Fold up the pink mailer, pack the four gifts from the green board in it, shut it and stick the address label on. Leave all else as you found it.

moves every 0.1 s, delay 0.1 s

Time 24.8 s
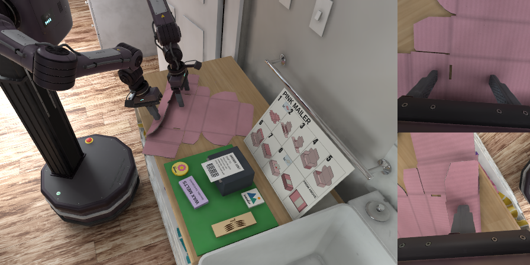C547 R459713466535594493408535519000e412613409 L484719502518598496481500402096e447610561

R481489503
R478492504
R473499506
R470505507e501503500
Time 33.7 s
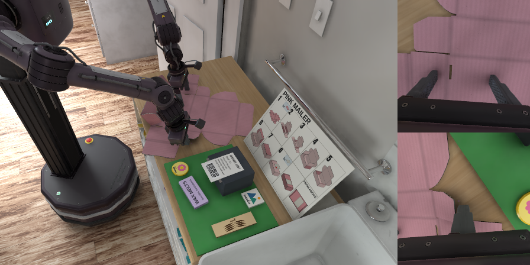C547 R488717437521595523482526405000e410612406 L484719502518598496481500402096e447610562

R503490510505500499500
R502487511
R504484520
R505485528
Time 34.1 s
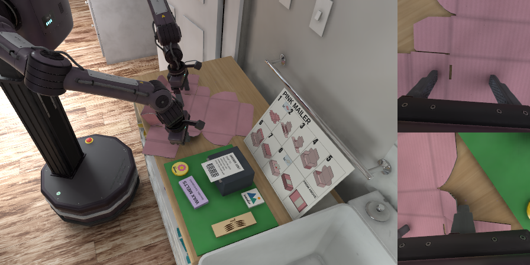C547 R489714441523593530483534408000e409612404 L484719502518598497481500402096e447610562

R506491531500500500500
R506497530
R505505528
R505511525e512506519
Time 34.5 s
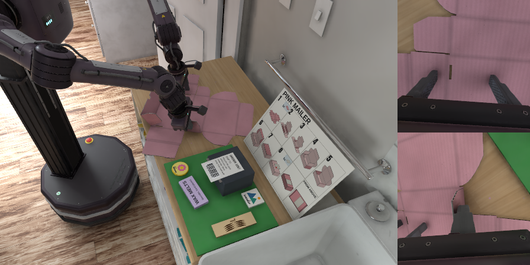C547 R491710453523593530483534408000e412611408 L484719502518598496481500402096e447610562

R504516518
R503517513
R501514507
R500509503
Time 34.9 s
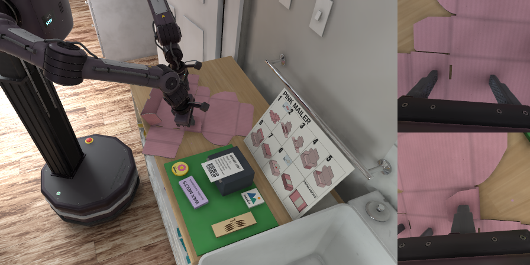C547 R493716461523593530483534408000e416615415 L484719502518598496481500402096e447610561

R500504502
R500502501
R499494497
R498485491
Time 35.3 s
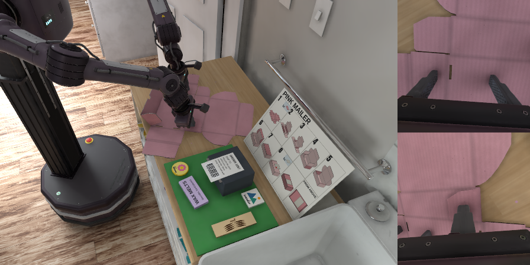C547 R493717462524593530483534408000e416616416 L484719502518598496481500402096e447610561

R497480481
R495483473
R495494468
R495504469
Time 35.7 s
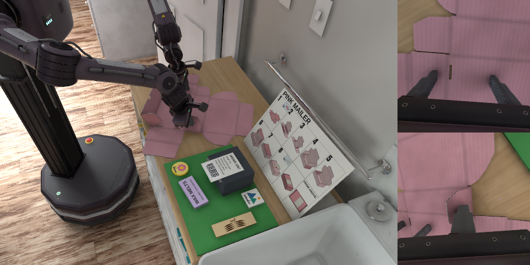C547 R491710454524593530483534408000e412611409 L484719502518598496481500402096e447610561

R497505482
R499502494
hold
hold
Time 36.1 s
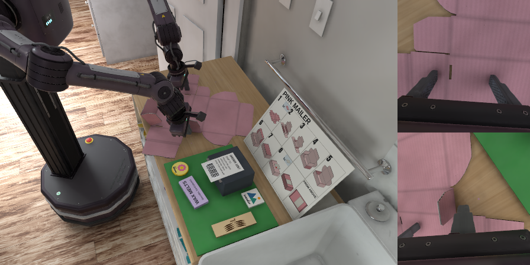C547 R490711446523592530483534408000e410611405 L484719502518598496481500402096e447610562

hold
R485484503495499505540 L498501503500501500460
R470470508491498509540 L501489506500501500460
R470470521488498508540 L511484517500501500460
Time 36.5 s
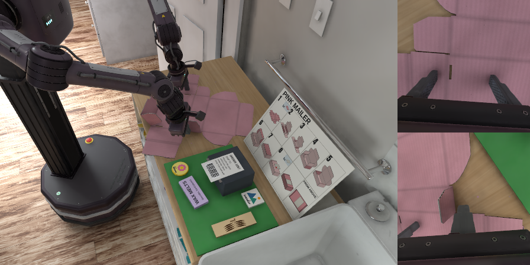C547 R487709446520594527482531407000e409609405 L484719502517598496480500402096e447610562

R476480534486499505540e517479527 L519485528500500500460
R486490544485500502540 L524492535500500500460
R494502546486500500540 L528496536500500500460
R498519538490500499540 L529498534500499500460e499498507
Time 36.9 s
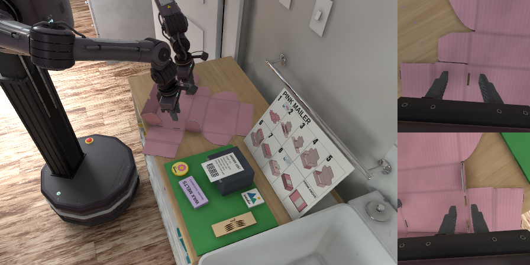C547 R478700459513599509482511402033e414599413 L491714512517598497480500402056e446606569

R498534526493500499500 L527499532500499500460
R497538512 L519506522500499499460
R498534503 L510514513500500499473
R498527498 L503511505
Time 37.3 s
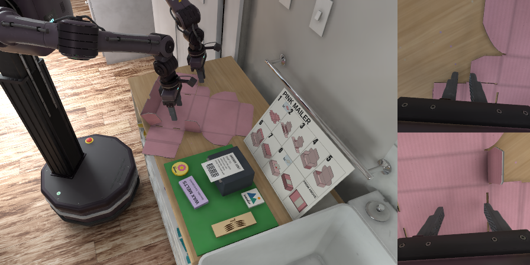C547 R478712471513599497482500402073e421606428 L503715526517598497482500402013e446606573

R498519499
R499509500
hold
L501502500
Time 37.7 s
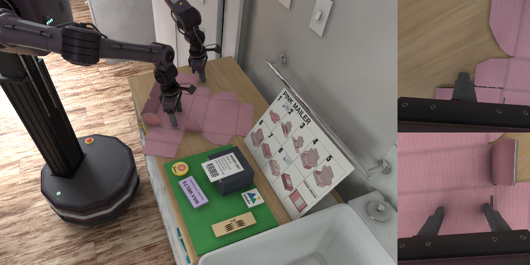C547 R478719471514599497482500402073e422610430 L504717527518598497481500402000e446608573

hold
hold
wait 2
L501499499
hold
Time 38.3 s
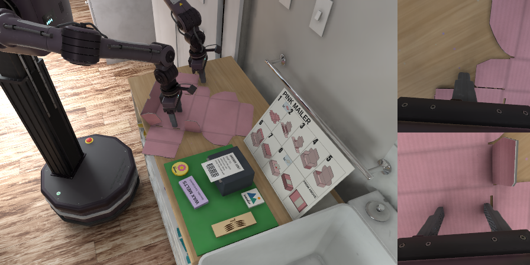C547 R478719471513599498482500402073e422610430 L504718527518598497481500402000e446608572

hold
hold
L500505496
L500509492500499501500
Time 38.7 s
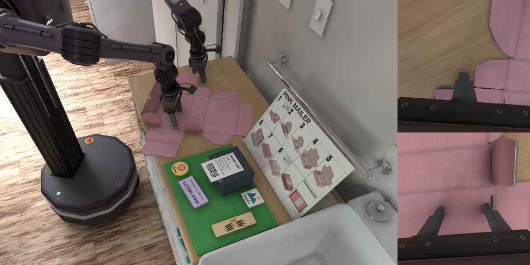C547 R478719471513599498482500402073e422610430 L505717527518598497481500402000e446608572

L499507490
L498503491
L499502494
L499501495
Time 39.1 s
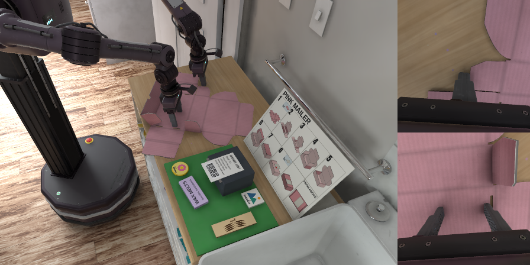C547 R478719471513599498482500402073e422610430 L504720524517599497482500402000e446611568

L499499496
L499497497
L499493497
L499489496
